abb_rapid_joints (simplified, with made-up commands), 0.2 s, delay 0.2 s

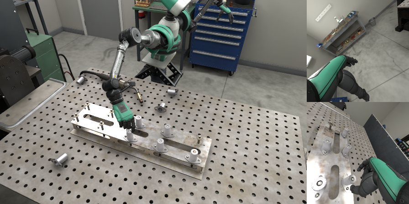R joints 32 123 -87 57 7 49 117, 149 -832 149, 1 3 -100, 85 -53 0, 31, tips 15 14 125, 15 79 126, 7 43 70, -10 41 61, -21 40 55. L joints 15 58 45 119 70 -112 5, 368 468 260, 0 0 -100, -100 0 0, 96, tips 15 12 123, 21 -106 124, 4 -106 125, -13 -107 122, -28 -104 102. Torso joints 244. Base. Camera 541 -1453 916, -30 70 -64, 92 39 0
T_ROB_R: MoveAbsJ [31.7,122.8,-86.7,56.8,6.6,48.5,116.6], v10, fine, tool0;
T_ROB_R: g_MoveTo 31.5;
T_ROB_R: Set_thumb [15.4,14.4,124.5];
T_ROB_R: Set_index [15.0,79.0,125.7];
T_ROB_R: Set_middle [6.7,42.8,70.4];
T_ROB_R: Set_ring [-10.2,41.3,61.1];
T_ROB_R: Set_little [-21.5,39.7,54.7];
T_ROB_L: MoveAbsJ [14.5,57.8,45.4,118.5,69.8,-111.9,4.5], v10, fine, tool0;
T_ROB_L: g_MoveTo 96.0;
T_ROB_L: Set_thumb [15.0,12.0,123.1];
T_ROB_L: Set_index [21.1,-105.7,124.2];
T_ROB_L: Set_middle [4.0,-106.2,125.3];
T_ROB_L: Set_ring [-12.6,-106.9,121.5];
T_ROB_L: Set_little [-28.1,-104.4,102.2];
Set_torso [244.0];
Set_base [0.0,0.0,0.0];

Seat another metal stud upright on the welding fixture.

T_ROB_R: MoveAbsJ [30.1,124.2,-85.1,55.6,6.3,51.1,118.1], v40, fine, tool0;
T_ROB_R: g_MoveTo 32.5;
T_ROB_R: Set_thumb [15.5,14.1,124.5];
T_ROB_R: Set_index [14.9,79.5,125.7];
T_ROB_R: Set_middle [6.7,43.3,73.4];
T_ROB_R: Set_ring [-10.1,39.5,64.9];
T_ROB_R: Set_little [-21.5,38.8,58.6];
Set_base [0.1,0.0,0.0];
